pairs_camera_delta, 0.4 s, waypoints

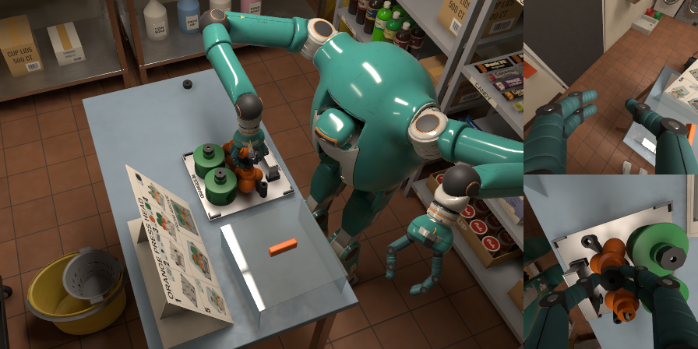R -40 -40 1592, -3 60 80, -99 11 -12, 26, tips 0 -22 145, 12 20 146, -12 23 146. L 298 221 1098, -42 88 24, -82 -48 32, 39, tips 0 29 146, 12 -27 147, -12 -27 147. Base. Camera 1376, 3 -61 -79

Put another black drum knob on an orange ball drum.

R: position x=-1 y=+6 z=+8 rotation rx=-0.1 ry=+0.0 rz=+0.1 grip=-15 thumb thumb_x=+0 thumb_y=+10 thumb_z=-3 index index_x=+0 index_y=-7 index_z=-2 middle middle_x=+0 middle_y=-10 middle_z=-3 | L: position x=+0 y=+0 z=+0 grip=+1 thumb thumb_x=+0 thumb_y=+0 thumb_z=+0 index index_x=+0 index_y=+0 index_z=+0 middle middle_x=+0 middle_y=+0 middle_z=+0 | base forward=+0 left=+0 turn_left=+0.0
